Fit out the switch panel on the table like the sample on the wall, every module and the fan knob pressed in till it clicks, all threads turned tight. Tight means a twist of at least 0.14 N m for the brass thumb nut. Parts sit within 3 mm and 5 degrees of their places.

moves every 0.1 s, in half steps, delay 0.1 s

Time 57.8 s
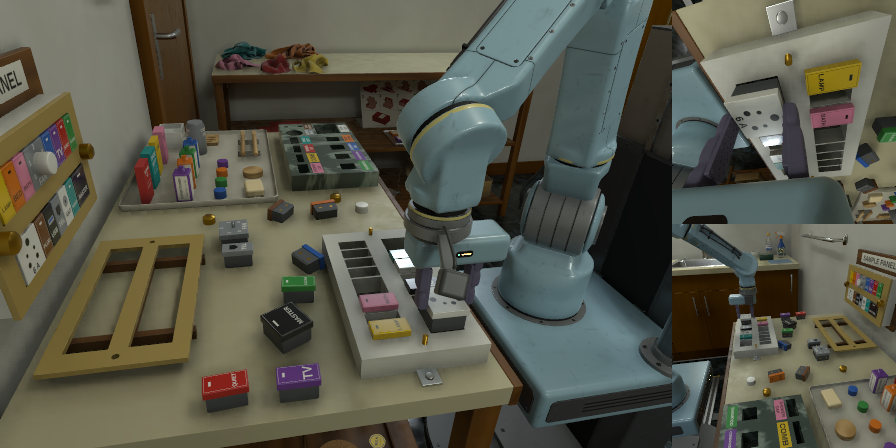C528 R531583355500600500402500481044e583489401

R500528500
R500528500
R500522500
R500520500
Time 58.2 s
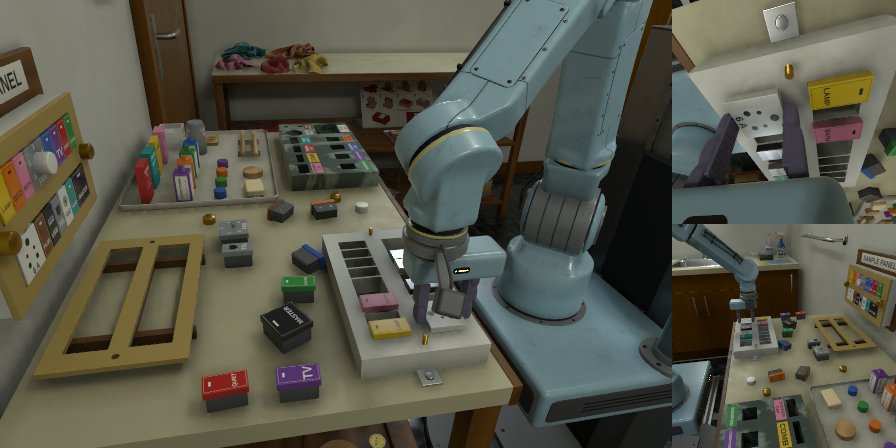C528 R531588355501600500402501481044e581490399

R500522500
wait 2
R500512500
R500502500500502500510
R500500500500502500507
hold
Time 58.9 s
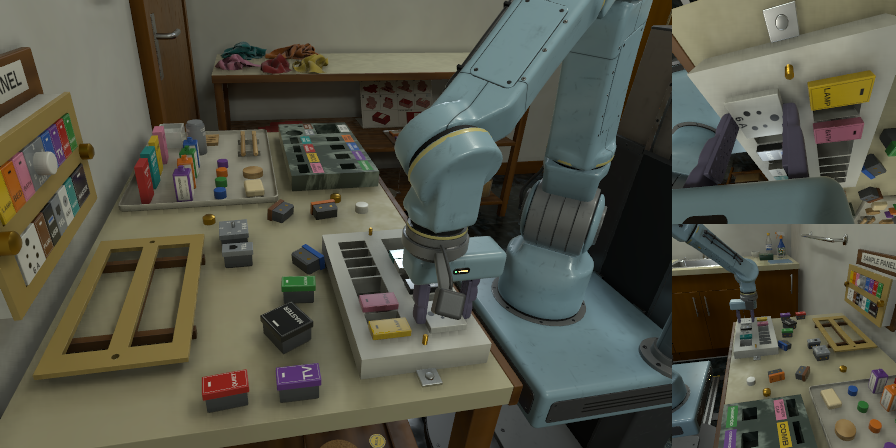C528 R531588355501600500402501481047e582490399

hold
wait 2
R500486500
R494472497
R472466485
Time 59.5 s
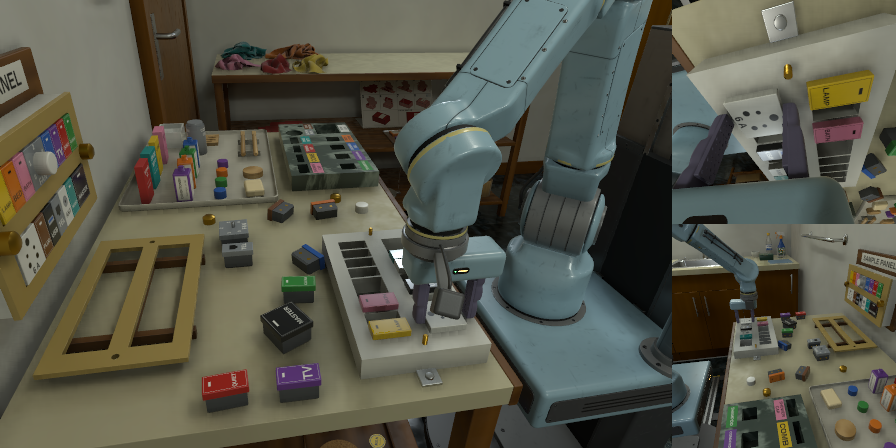C528 R531587355501600500402501481051e582490400

R445474471
R422486458
R411494451
R405500448
